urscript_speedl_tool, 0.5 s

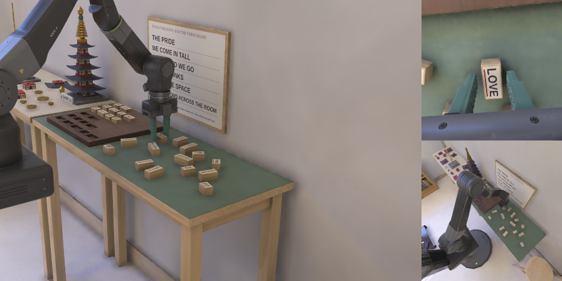R -151 559 1601, 0 100 0, 77 0 63, 38. Base. Camera 1324, 1 34 94, 100 -3 0

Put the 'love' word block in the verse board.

speedl(in_tool([0.000, 0.000, 0.000, 0.00, 0.00, 0.00]), a=5)
rq_move(232)
set_base([0.000, 0.000, 0.000])
